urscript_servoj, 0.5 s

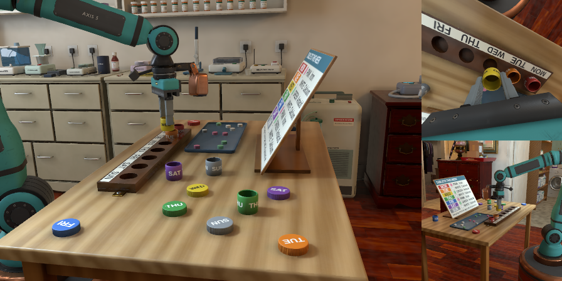R joints -9 -16 126 0 69 -11, 469 65 853, 0 0 -100, -34 94 0, 37. Camera 489 -1068 1091, 9 96 -26, 99 -10 -3
servoj([-0.1558, -0.2754, 2.2001, 0.0044, 1.2126, -0.1931])
rq_move(169)

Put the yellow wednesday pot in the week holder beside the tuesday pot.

servoj([-0.1453, -0.2811, 2.2486, 0.0009, 1.1724, -0.2028])
rq_move(191)
